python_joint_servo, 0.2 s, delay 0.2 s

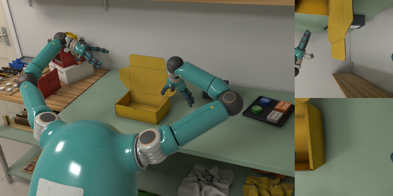R joints 137 86 -75 118 -81 84 -17, 514 -197 151, 39 11 -91, -12 -98 -17, 126, tips 0 -75 145, 12 74 147, -12 73 146. L joints 118 82 -57 66 -35 80 30, 621 240 271, 22 -86 -46, 98 20 9, 126, tips 0 75 145, 12 -74 146, -12 -73 146. Torso joints 328. Base. Camera -797 -618 942, 80 35 -49, 36 -93 -7
right.servo_j([2.385, 1.494, -1.312, 2.058, -1.405, 1.469, -0.289])
right.gripper.move(0.126)
right.move_thumb(0.000, -0.075, 0.145)
right.move_index(0.012, 0.074, 0.147)
right.move_middle(-0.012, 0.073, 0.146)
left.servo_j([2.053, 1.428, -0.994, 1.156, -0.619, 1.388, 0.524])
left.gripper.move(0.126)
left.move_thumb(0.000, 0.075, 0.145)
left.move_index(0.012, -0.074, 0.146)
left.move_middle(-0.012, -0.073, 0.146)
torso.move(0.328)
base.move(0.000, 0.000, 0.000)

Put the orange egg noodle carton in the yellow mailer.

right.servo_j([2.428, 1.493, -1.333, 2.123, -1.402, 1.483, -0.173])
right.move_index(0.012, 0.074, 0.146)
right.move_middle(-0.012, 0.074, 0.146)
left.servo_j([2.051, 1.430, -0.994, 1.159, -0.619, 1.386, 0.524])
left.move_middle(-0.012, -0.074, 0.146)
base.move(0.008, -0.029, 0.045)
